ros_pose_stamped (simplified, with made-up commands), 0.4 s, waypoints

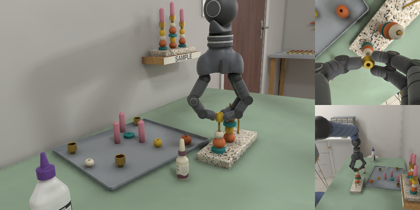R 598 -277 114, -1 0 -100, -90 -43 1, 14, tips 0 -20 159, 15 16 160, -15 16 160. Base. Camera 461 391 343, 40 -87 -27, -91 -41 -4
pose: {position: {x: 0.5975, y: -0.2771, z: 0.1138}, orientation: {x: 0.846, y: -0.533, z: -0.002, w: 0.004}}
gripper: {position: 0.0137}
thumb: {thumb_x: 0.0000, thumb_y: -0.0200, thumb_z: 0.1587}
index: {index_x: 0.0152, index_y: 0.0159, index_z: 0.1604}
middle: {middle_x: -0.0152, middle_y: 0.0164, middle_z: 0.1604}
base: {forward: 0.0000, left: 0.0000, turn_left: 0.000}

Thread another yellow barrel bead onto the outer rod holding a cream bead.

pose: {position: {x: 0.5972, y: -0.2771, z: 0.1080}, orientation: {x: 0.846, y: -0.533, z: -0.002, w: 0.003}}
gripper: {position: 0.0000}
thumb: {thumb_x: 0.0000, thumb_y: -0.0176, thumb_z: 0.1577}
index: {index_x: 0.0152, index_y: 0.0139, index_z: 0.1595}
middle: {middle_x: -0.0152, middle_y: 0.0141, middle_z: 0.1595}
